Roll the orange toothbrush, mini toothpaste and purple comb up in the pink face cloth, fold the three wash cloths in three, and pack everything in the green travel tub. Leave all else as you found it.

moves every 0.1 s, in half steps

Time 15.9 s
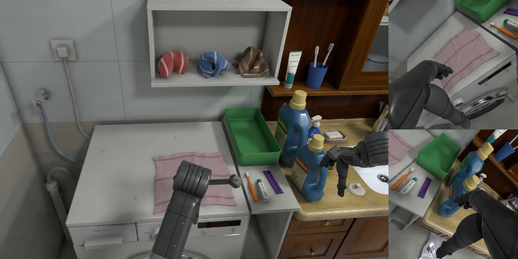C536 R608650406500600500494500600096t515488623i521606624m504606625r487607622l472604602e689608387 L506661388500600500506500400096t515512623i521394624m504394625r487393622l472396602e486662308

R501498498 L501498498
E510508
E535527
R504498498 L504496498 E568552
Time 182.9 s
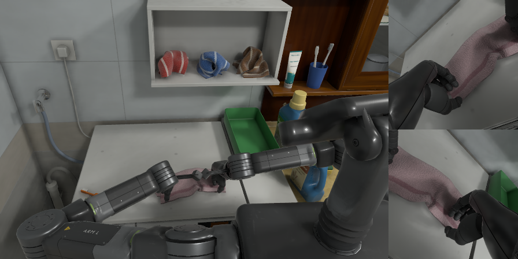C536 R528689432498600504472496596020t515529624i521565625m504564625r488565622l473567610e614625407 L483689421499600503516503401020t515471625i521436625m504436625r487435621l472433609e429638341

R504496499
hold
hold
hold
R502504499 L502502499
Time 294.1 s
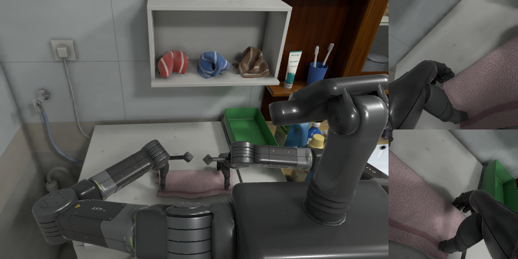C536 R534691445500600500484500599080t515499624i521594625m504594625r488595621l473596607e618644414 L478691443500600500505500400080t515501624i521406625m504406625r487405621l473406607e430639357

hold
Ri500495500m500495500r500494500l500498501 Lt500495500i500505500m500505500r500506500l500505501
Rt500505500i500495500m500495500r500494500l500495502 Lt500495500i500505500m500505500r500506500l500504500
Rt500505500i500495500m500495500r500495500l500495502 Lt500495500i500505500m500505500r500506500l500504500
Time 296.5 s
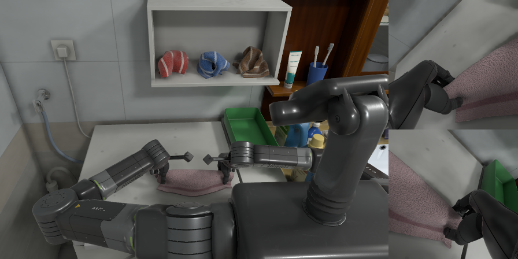C536 R534691445500600500484500599018t515526625i522559626m504560626r488559621l472567610e618644414 L479690443500600500505500400016t515472625i521441626m504441626r487441621l472444609e429639357

R502498499t500507499i499492499m500494499r500496500l500494500 Lt500494499i500509499m500507499r500504500l500505500
Rt500502500i499497499m500494500r500496500l500494500 Lt500497500i500509499r500504500l500505500
Rm500494499r500496500l500494500 Lt500496499i500503498m500507499r500505500l500505500
Rt500502499m500494499r500496500l500494500 Lm500507499r500505500
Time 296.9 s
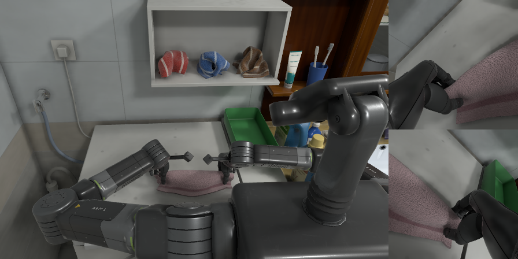C536 R534690445500600500484500599016t515525625i521558626m504555626r488555621l472560610e618644414 L479690443500600500505500400014t516474626i521445627m504446626r487446621l472450609e430639357

Rm500493499r500496500l500494500 Lm500507499r500505500
Rr500496500l500494500 Lt499492499i499504499m500502499r500506500
Rm500493499r500495500l500494500 Lt500487497i499508498m501503497
Rt500509499i500495499m501498499l500495500 Lt500481495i499510497m501504497
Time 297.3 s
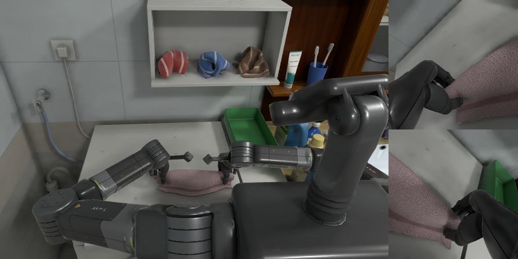C536 R534690445500600500484500599015t515525625i521558626m503551627r488550622l472552610e618644414 L479690443500600500505500400012t516472625i521445626m504446626r487452622l472451609e430639357

Rt500515497i500492498m501497498l500496499 Lt501479494i499512496m501506497
Rt501521495i499489497m501495497r500498500
Rt501520495i499489496
hold
R502500501t501518495i500489496m501492496 Lt501480494
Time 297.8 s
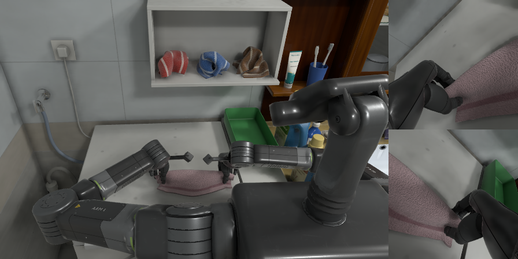C536 R534690445500600500484500599010t515529625i521555626m504552627r488547622l472549609e618644414 L479690443500600500505500400010t516471625i521446626m504446626r487452622l472451609e430639357

hold
Rt501518495
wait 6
L502500501
hold
hold
hold
R502502501
hold
hold
hold
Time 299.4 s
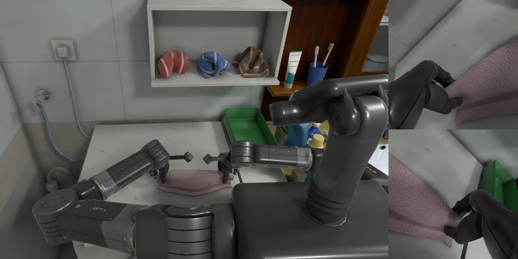C536 R534690445500600500484500599009t515529625i522555626m504552627r488547622l472549609e618644414 L479691443500600500505500400010t516471625i521446626m504446626r487452622l472451609e430639357

hold
hold
hold
L500500500
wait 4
R502498501 L500496500
R501492502 L502490501
R503482505 L501482502
R503474505 L501474504
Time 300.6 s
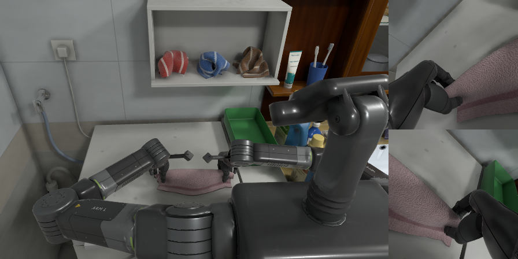C536 R534689446500600499484501599009t516529625i522555626m504552627r488547622l472549609e618643415 L479689443500600500506500400010t516471625i521446626m504446626r487453622l472451609e430639357

R502470507t501518495 L500468506m500506497
R504470509502500501500 L500468506
R503470513 L499470510502500501500
R502474517504500501500 L500474515504500501500
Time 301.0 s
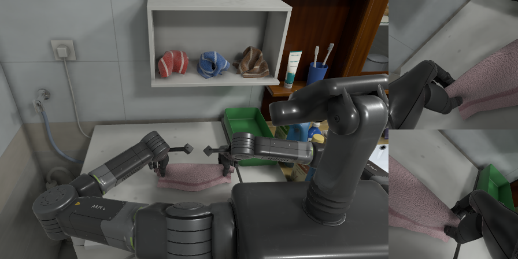C536 R534683448500600500484500599009t516530625i522555626m504552627r488547622l472549609e618641416 L478683445500600501505501400010t516471625i521445626m504446626r487453622l472451609e430637359

R501476521506500500500t501518495e496480507 L499476520506500502500
R502478523506500500500 L498478522506500502500
R502478523506500502500 L500480523506498502500
R502480523506500502500 L500480523
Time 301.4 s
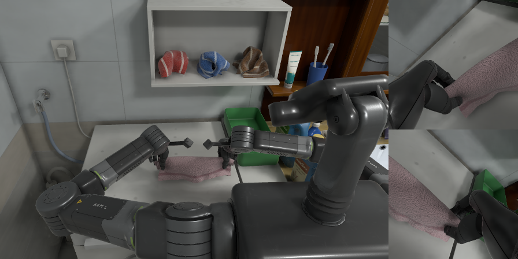C536 R534679453500600504484496599009t516530625i522555626m504552627r488547622l472549609e617637417 L478679450500600504506504400010t516470625i521445626m504446626r487453622l472451609e431638361

R502480523506500500500i498489496 L500478523504500499500
R502480523506500500500 L499478520506500500500
R502480523 L499480520506500502500
R503480521504500501500 L499482518506500502500
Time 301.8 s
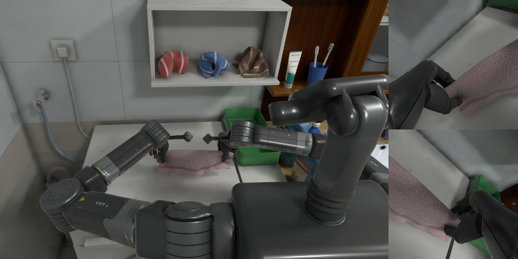C536 R533675458500600508484492598009t516530625i522556626m504552627r488547622l472549609e616635417 L477675455500600508506508400009t516470625i521445626m504446626r487453622l472451609e432638364

R504486516504500501500 L500484515
R504490509504500501500 L500490508
L501494504502500501500
R504496501
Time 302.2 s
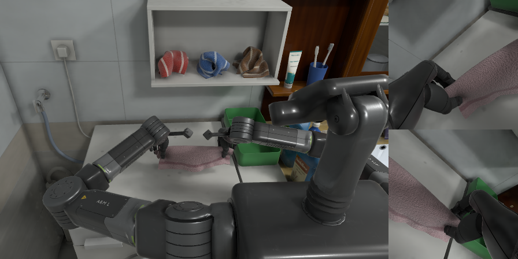C536 R533673461499600510484490598009t516530625i522556626m504552627r488547622l472549609e616634418 L477673458499600510506510401009t516470625i521445626m504446626r487453622l472451609e433637365

hold
hold
hold
hold
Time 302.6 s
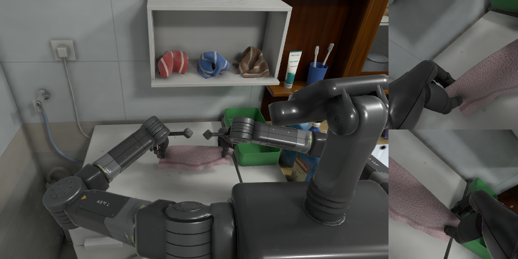C536 R533673461499600510484490598009t516530625i522556626m504552627r488547622l472549609e616634418 L477673458499599510506510401009t516470625i521445626m504446626r487453622l472451609e433638365

hold
hold
hold
hold
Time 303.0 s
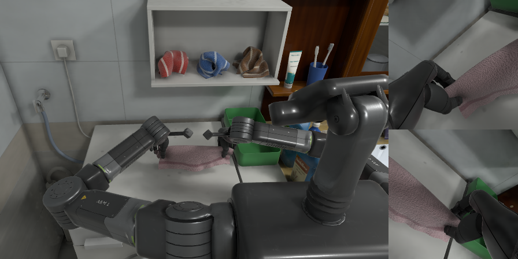C536 R533673461499600510484490598009t516530625i522556626m504552627r488547622l472549609e616634418 L477673458499599510506510401009t516470625i521445626m504446626r487453622l472451609e433638365

hold
hold
R503498503 L500496500
R504498507502502501500 L501496504502500501500
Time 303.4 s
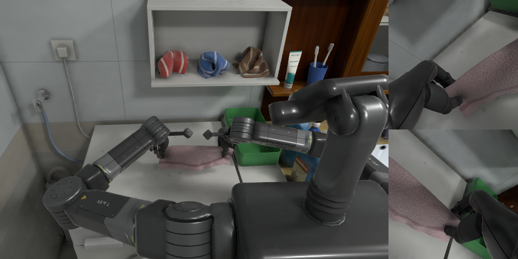C536 R533673462499600510484490598009t516530625i522556626m504552627r488547622l472549609e616634418 L477673458499599510506510401009t516470625i521445626m504446626r487453622l472451609e433638366

R503498513506502502500 L500498515504500501500
R503498521508500500500 L498498522506500502500e504498509
R502498532508500500500 L498498531510500501500
R502496540510500501500 L499498537512500501500
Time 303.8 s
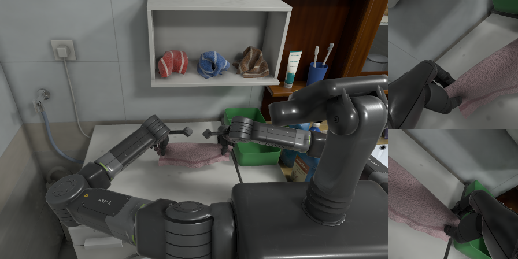C536 R533673465499599513484487598009t516530625i522556626m504552627r488547622l472549609e615634418 L477673462499599513506513401009t516470625i521445626m504446626r487453622l472451609e434638368

R501496544512500501500e491492502 L499498543512500501500
R501496546514500502500 L499496545512500501500
R500496548514500502500 L498496547514500502500
R501500546513500499500 L498498547514500502500
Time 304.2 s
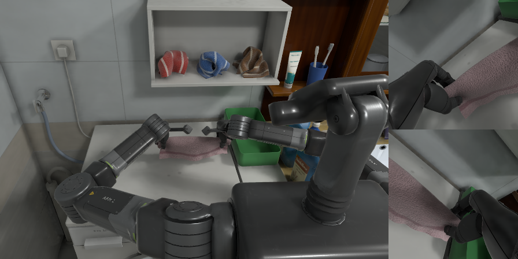C536 R532673477498597523484477596008t516530625i522556626m504552627r488547622l472549609e613633418 L476673473499597522505523403009t516470625i521445626m504446626r487453622l472451609e437640372

R503498546515500500500 L498498547514500502500
R501498546514500502500 L499496545514500502500
R501498546514500502500 L499496545515500500500
R500498548514500502500 L498496547515500500500
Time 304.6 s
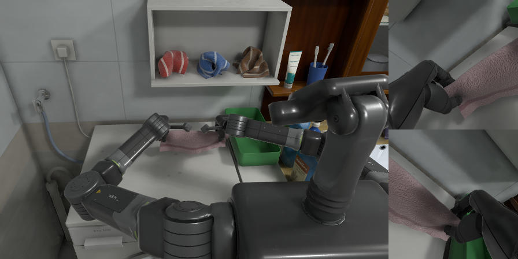C536 R532673487498595531484469594008t516531625i521556626m504552627r488547622l472549609e610634418 L476673484498595531505532405009t516469625i521445626m504446626r487452622l472451609e441642376

R500498548514500502500 L498498547514500502500
R501498546512500501500e480496499 L499498545514500502500
R503498546512500501500e478494498 L499498545514498502500
R503496546514500502500 L499496545514498502500
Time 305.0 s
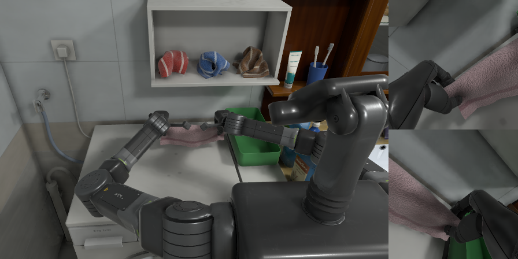C536 R531673498498592539484461591008t516531625i521556626m504552627r488547622l472549609e606633417 L475673494498592540505540409009t516469625i521445626m504446626r487452622l472451609e445645380

R501498546514500502500 L498496547514500502500
R501500546514500502500 L499500545512500501500
R500504548514500502500 L499504545514500502500
R501510546515500500500 L499508545515500500500
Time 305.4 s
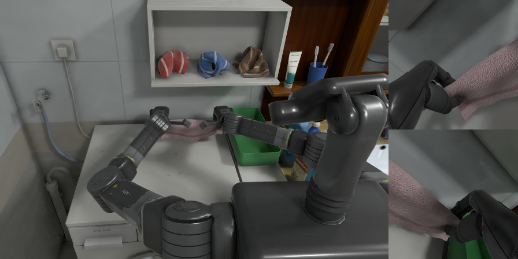C536 R531673507497588547485453587008t516531625i521556626m504552627r488547622l472549609e600634416 L475673503497588547505547412009t516469625i521445626m504446626r487452622l472451609e451646385

R501514544516500500500 L500512541515500500500
R501518537516500502500 L499516537514500502500m501507497
R503526521 L500526523510500503500
R503534505 L501534504e515516504
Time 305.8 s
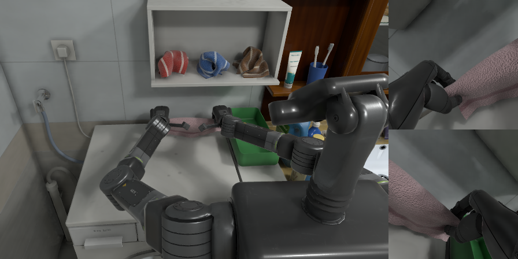C536 R530678516497583555485445582008t516531625i521556626m504552627r488547622l472549609e590636413 L474678513497583555504555417008t516468625i521445626m504446626r487452622l472451609e458650389

R505532487500500500500m500491496 L502532486500500500500e500514492
R505526472498500499500 L501524473496498499500e489512485
R506520470496500499500 L504516470496498499500
R505514474496500501500t501517495 L503512474496500501500
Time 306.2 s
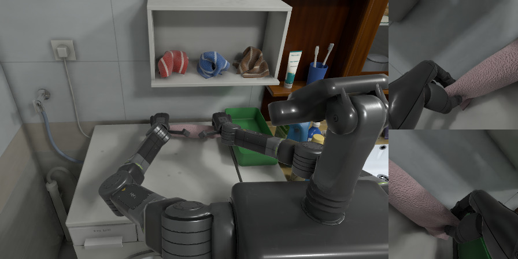C536 R530684513497584554485446583008t516531625i521556626m504552627r488547622l472549609e593640413 L474684509497584554505554416008t516469625i521445626m504446626r487452622l472451609e456653386

R505508481496500501500i499488496 L503508482
R504504486 L501504488
L502500494498500499500
Rt501518495
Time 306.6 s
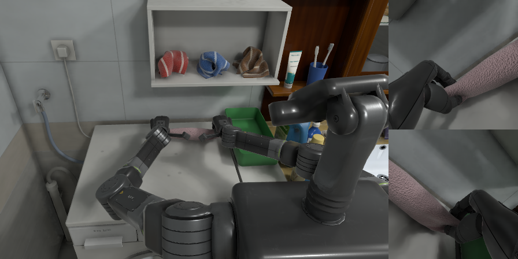C536 R530686510497585552485448584007t516531625i522555626m504552627r488547622l472549609e595641413 L474686507497585552505552415008t516469625i521445626m504446626r487452622l472451609e455653385

hold
R503498497
hold
Rm501491496 L501498496
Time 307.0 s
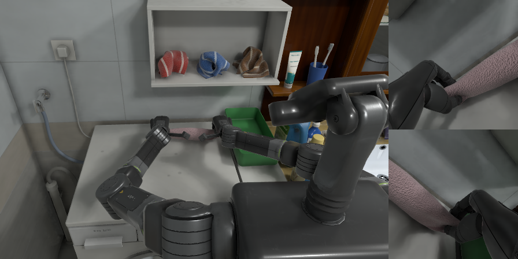C536 R530686510497585552485448584007t516531625i522555627m504552627r488547622l472549609e595641413 L474686507497585552505552415008t516469625i521445626m504446626r487452622l472451609e455653385

R504498493496500499500 L502500492498500501500
R504500486492500500500i498488496 L502500486494500500500
R505502481488500499500e507490504 L503502480488500499500
R506504477484500498500t501519494e509490504 L502504476484500500500
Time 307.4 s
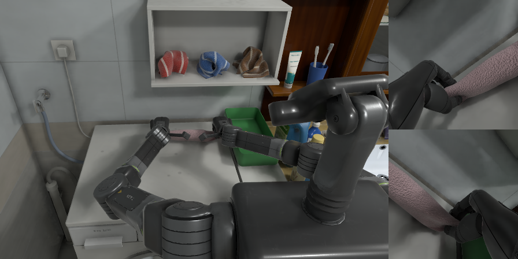C536 R530686508497588548485453587007t516530625i521555627m504551627r488547622l472549609e597641414 L475686504497588548505548412008t516469625i521445626m504446626r487453622l472451609e453652384

R506504479484500500500i499488496e507494504 L502502478482500499500
R503504480482500499500e501494502 L501504480482500499500
R504502485482500499500e495490503 L500502485482500499500
R503502488482500499500 L499504487481500501500
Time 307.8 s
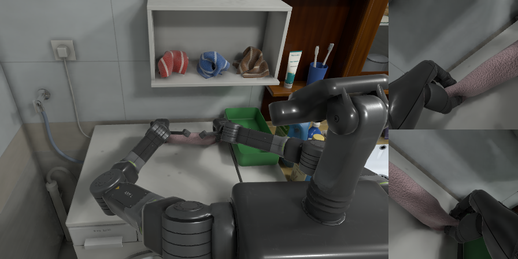C536 R531688503498593536484464592007t516530625i520554627m504551627r488547622l472549609e598639414 L475688500498593537505537407008t516469625i521445626m504446626r487453622l472451609e452648385

R504502491482500499500t501520494 L499502489481500501500
R504502491482500497500i500488496 L501504490482500499500
R504502493484500498500 L500502492484500500500
R504502493488500499500 L500502494487500501500
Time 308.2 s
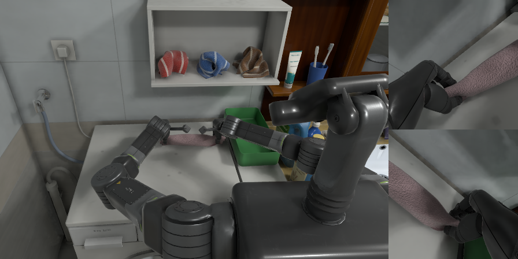C536 R531689502498597524484476596007t516530625i522554627m504550627r488547622l472549609e595637414 L475688498499597525505525403008t516469625i521445626m504447626r487453622l472451609e452645387

hold
L501502496
hold
L501502496498500499500
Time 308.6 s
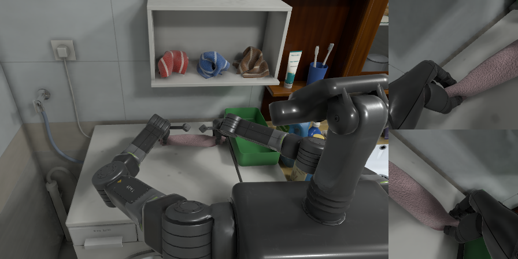C536 R531689501498598522484478596007t516529626i522553627m504550626r488547622l472549609e595637414 L475689498499597523505523403008t516469625i521445626m504447626r487453622l472451609e453645388

hold
hold
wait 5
Rt500519495i498491497m500495498r499503501l500502501 Lt500485496i500508497m500504498r500498501l499498501
R504500499t499505498i499508501m500510500r499512502l497512503 L501500498t499498499i500495500m499491500r499485502l497488502
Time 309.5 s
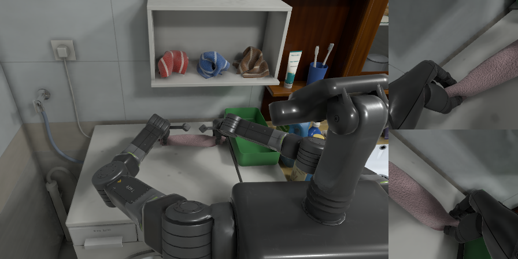C536 R531689501498598522484478596007t516529626i521553627m503550627r487548622l472550609e595637414 L475689498499598522505522403009t516469625i521445626m504446626r487452622l472450610e453644388

R504500499498500499500t499487499i499521500m500524501r499530502l499528502 L501500498498498501500t499514500i500479501m500478501r497468502l498472502
R504498499t499480499i500530499m501532500r500537500l500531500 L501500498t499521500i500475500m500476500r499469500l501466499
R502496499498500499500t499478499i500526496m501524499r501526498 L502498499498500501500t499523499i499479498m501481498r501480499l502476498
R501494498498500501500t500487499m500513498r501511498l501512498 Lt500513499i500485498m500486498r503491498
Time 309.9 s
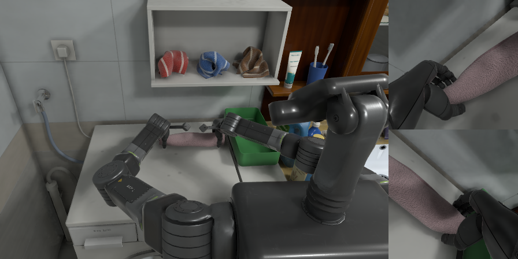C536 R531689501499598520484480597056t515511625i521583625m504581626r487584622l471582610e595636414 L475689498498598520506520402054t515489625i521420626m504421625r486420623l471416610e453644388

R501494496498500501500t500496499i500505499m500505498r500502499l502506499 L502494499498500499500t500504499i500493499m500492499r502494499l501495499
R501494496498500499500 L502494499496500499500i500497500m500496500
R501496498498500499500t500501500
R502496499498500499500m500501500 L502496499498500499500i500501500
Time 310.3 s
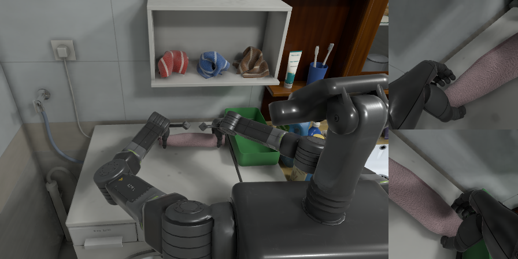C536 R531689501499598518484482597060t515509624i521585625m504584625r487584622l473586610e593636414 L475689498499598518506518402061t515491624i521415625m504415625r488415622l472413609e454644389

R502496499498500499500i500499500 L501496498498500501500
R503496497498500501500
R503496497498500501500 L502494499498500499500
R503496497498500499500 L502496499496500499500
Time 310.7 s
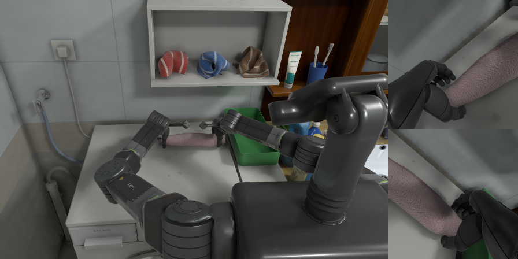C536 R531688501499599517484483597060t515509624i521584625m504584625r487584622l473586610e593635414 L475688498499599517506517402060t515491624i521416625m504415625r488415622l472413609e454643390

R502496499498500499500
R502496499498500499500 L502496499
R503496497498500499500
L503496497498500499500
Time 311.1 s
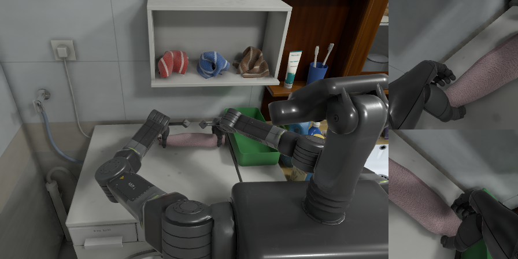C536 R531688501499599515484485598060t515509624i521584625m504585625r487584622l473586610e592635414 L475688498499599515506515401060t515491624i521416625m504415625r488415622l472413609e454643390

L503496497
hold
hold
hold
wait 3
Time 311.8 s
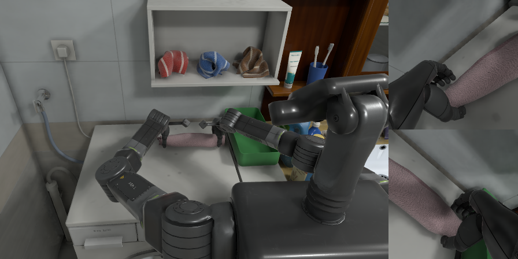C536 R531688501499599515484485598060t515509624i521584625m504585625r487584622l473586610e592635414 L475688498499599515506515401060t515491624i521416625m504415625r488415622l472413609e455642390

R503498495
hold
R503498497
hold
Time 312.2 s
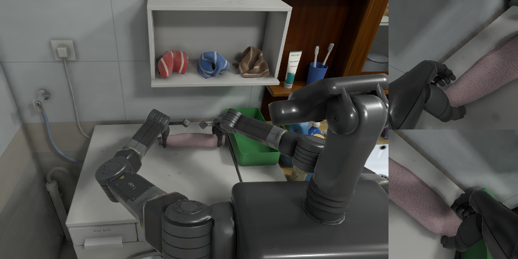C536 R531688501499599515484485598060t515509624i521584625m504585625r487584622l473586610e592635414 L475688498499599515506515401060t515491624i521416625m504415625r488415622l472413609e455642390

R501494496 L501494498
R501490496 L501488496
R503484497 L502478494
R503476495 L504466493
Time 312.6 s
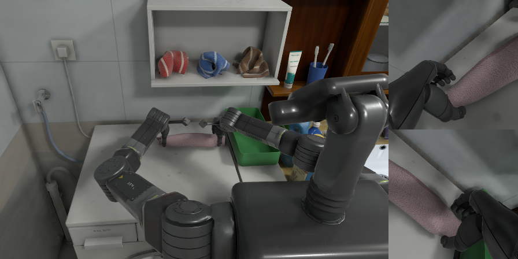C536 R531686501499599515484485598060t515509624i521584625m504585625r487584622l473586610e593634414 L475686497499599515506515401060t515491624i521416625m504415625r488415622l472413609e454642390

R504466491 L503452488
R505458489e516472510 L503442482
R504452485e522466512 L506438470502500501500
R506454479e526472511 L509442457506500502500e463482474
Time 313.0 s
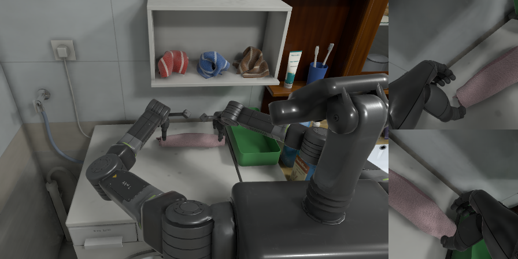C536 R531678499499599516484485597060t515509624i521584625m504585625r487584622l473586610e597630416 L475674493499599516506516401060t515491624i521416625m504415625r488415622l472413609e450638388

R510460470 L510448445510500501500e456486464
R511464464 L513452435510500501500
R513470458499498502500 L514456429510500501500
R514474452 L515458427510500501500
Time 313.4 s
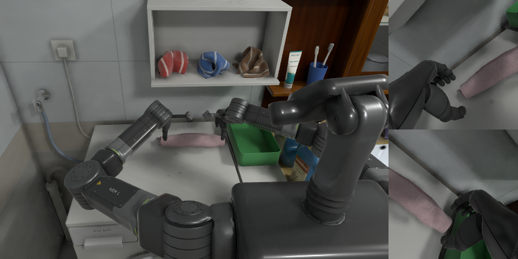C536 R533671491498599516483484597060t515509624i521584625m504585625r487584622l473586610e606627418 L478664480498597524506524403060t515491624i521416625m504415625r488415622l472413609e440636379

R517478451498496501500 L515458434508502500500
R517480449 L513452441508502500500
R517480449 L512444454510500501500
R515480448500498500500e535490501 L510436468510500501500
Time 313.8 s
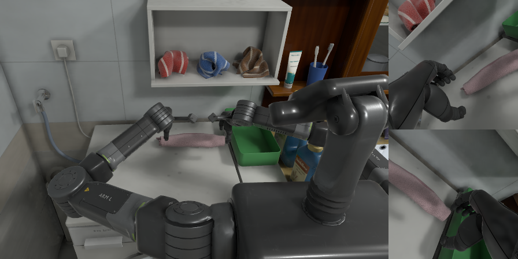C536 R537667480498599515482485597060t515509624i521584625m504585625r487584622l473586610e616627419 L480654469498595532506532405060t515491624i521416625m504416625r488415622l472413609e434634371

R515480448500496500500 L509426480510500501500
R517482449 L509422488512500501500e496474501
R519482449e530508495 L510418492512500501500
R523484450498498501500 L510418494512500501500
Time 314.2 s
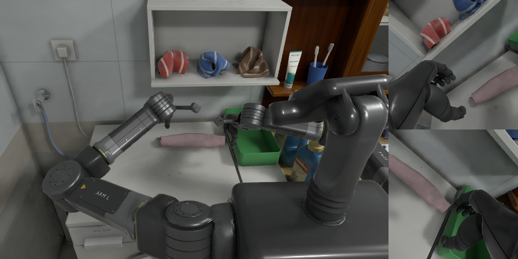C536 R540664470497599515480485597060t515509624i521584625m504585625r487584622l473586610e623625419 L482638467497592539505539408060t515491624i521416625m504415625r488415622l472413609e433629370

R525492451 L510418492512500501500
R527492453498496499500 L508420492512500501500
R527494451 L508420494513500499500
R529496452496498499500 L509418496513500499500
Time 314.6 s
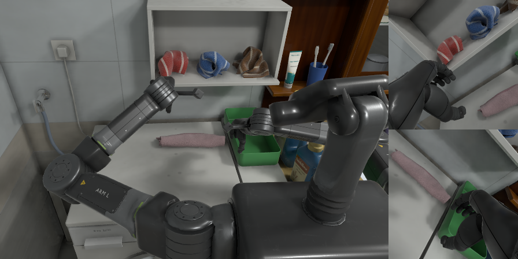C536 R546663460497599514478486597060t515509624i521584625m504585625r487584622l473586610e630627417 L483621466497588548506548412060t515491624i521416625m504415625r488415622l472413609e433625372

R533498453496498499500 L510422503510500501500
R533498453 L509428513508500502500e516472527
R533498453498498499500 L509432527506500502500e521470532
R531498452496498499500 L508438541
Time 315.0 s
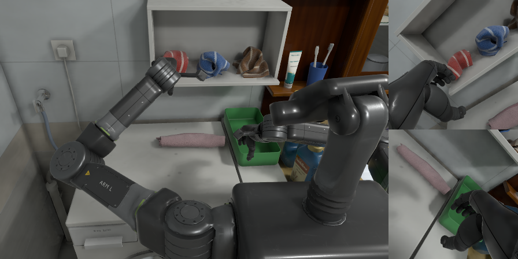C536 R552663450497599512477487596060t515509624i521584625m504585625r487584622l473586610e638628415 L484606470497585552505552415060t515491624i521416625m504415625r488415622l472413609e437619378

R530500454496496499500 L508442550
R530500456e534496490 L507446551
R527498461498498499500 L507454545
R521496468 L506462534
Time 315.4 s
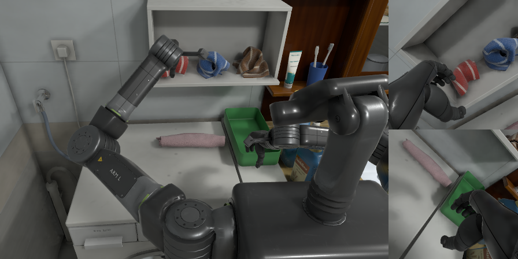C536 R558663442497599511475489596060t515509624i521584625m504585625r487584622l473586610e644627413 L485596481497586552505552415060t515491624i521416625m504415625r488415622l472413609e444614387

R514496477 L504472524
R510498484498500499500 L502480515
R506498491 L502490507
R503498495 L502494501
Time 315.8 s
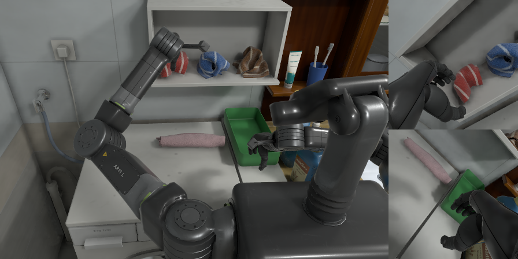C536 R560663439498599510475490596060t515509624i521584625m504585625r487584622l473586610e646627412 L486593484497585552505552415060t515491624i521416625m504415625r488415622l472413609e447612390

hold
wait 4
R500498500
hold
hold
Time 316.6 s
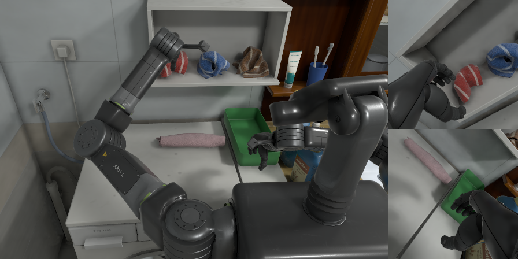C536 R559663439498600510475490596060t515509624i521584625m504585625r487584622l473586610e646627413 L486593484497585552505552415060t515491624i521416625m504415625r488415622l472413609e447612390

hold
L502500501t500505500i500495500m500495500r500495500l500496499
L502502507t500511500i500489500m500489500r500490500l500491497
L504508516t500516500i500484500m500484500r500485500l500487495
L505514522t500517499i500484499m500483500r500483499l500487494
